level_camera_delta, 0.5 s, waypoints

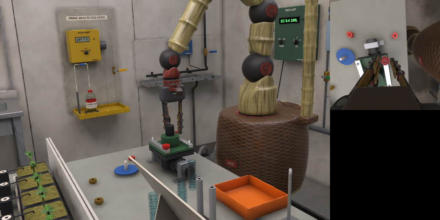R 16 378 1276, 1 100 1, 94 -1 35, 34. Camera 513, -1 23 97, 100 5 0

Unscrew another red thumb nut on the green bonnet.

R500500500500507500486
